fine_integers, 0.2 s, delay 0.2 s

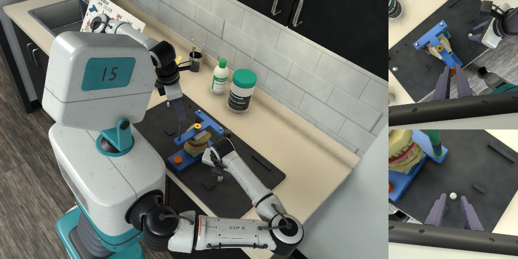R 427 -106 60, 30 16 -94, 47 -88 0, 36. L 352 60 283, 24 -12 -96, -45 -89 0, 14. Base. Camera -187 -547 1073, 49 49 -73, 76 -64 9
42721,-10604,6038,-29256,-7344,-5194,3558,35177,5970,28262,29669,-7059,4098,1401,0,0,0

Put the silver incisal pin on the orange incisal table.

42721,-10605,6039,-29256,-7344,-5194,3558,35158,5957,27328,29672,-7054,4103,956,-13,-4,1
